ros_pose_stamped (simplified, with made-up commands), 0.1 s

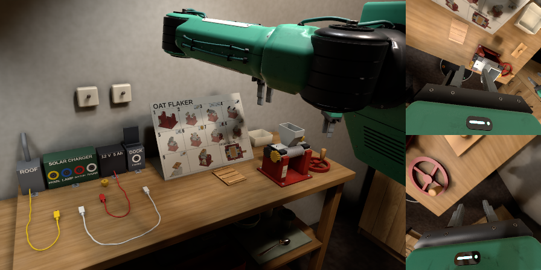R 670 -337 956, 1 0 -100, 94 -33 1, 46. L 588 60 1157, -3 -2 -100, 42 -91 0, 41. Base. Camera -281 598 1447, 86 -31 -40, -32 -95 3
right_pose: {position: {x: 0.6699, y: -0.3368, z: 0.9556}, orientation: {x: 0.817, y: 0.577, z: 0.004, w: 0.003}}
right_gripper: {position: 0.0457}
left_pose: {position: {x: 0.5875, y: 0.0596, z: 1.1575}, orientation: {x: 0.976, y: 0.218, z: -0.019, w: 0.006}}
left_gripper: {position: 0.0415}
base: {forward: 0.0000, left: 0.0000, turn_left: 0.000}

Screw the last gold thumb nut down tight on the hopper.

right_pose: {position: {x: 0.6698, y: -0.3370, z: 0.9553}, orientation: {x: 0.817, y: 0.577, z: 0.003, w: 0.003}}
left_pose: {position: {x: 0.5955, y: 0.1240, z: 1.1476}, orientation: {x: 0.925, y: 0.380, z: -0.024, w: 0.008}}
